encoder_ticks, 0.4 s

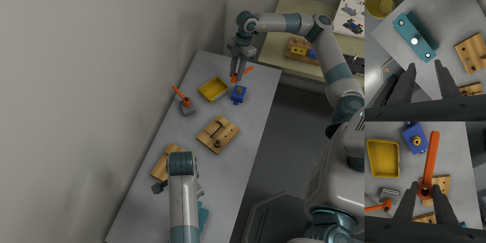R joints 86 69 -68 106 -72 96 -17, 533 -382 216, 1 32 -95, -84 52 16, 31. L joints 115 46 -87 110 -66 102 -53, 520 237 322, 0 -1 -100, 87 -50 1, 40. Torso joints 692. Camera 345 535 1370, 24 -46 -86, -93 -37 -6
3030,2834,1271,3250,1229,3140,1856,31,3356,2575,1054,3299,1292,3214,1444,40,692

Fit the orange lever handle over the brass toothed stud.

2976,2842,1224,3329,1038,3182,1478,0,3365,2578,1040,3302,1295,3212,1441,40,692
